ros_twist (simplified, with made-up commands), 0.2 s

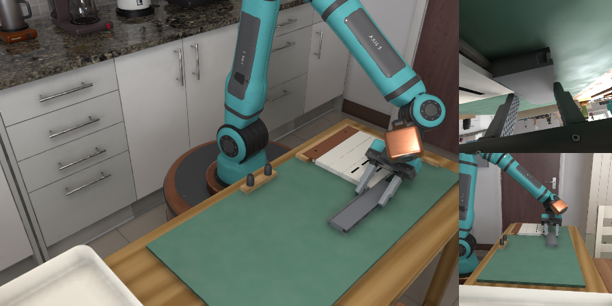R 508 315 770, 57 -51 -64, 67 74 0, 48. Camera 1279 53 1377, -83 -7 -55, -7 100 -1

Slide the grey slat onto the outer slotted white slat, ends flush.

twist: {linear: {x: -0.010, y: 0.009, z: 0.000}, angular: {x: 0.00, y: 0.00, z: 0.00}}
gripper: {position: 0.062}
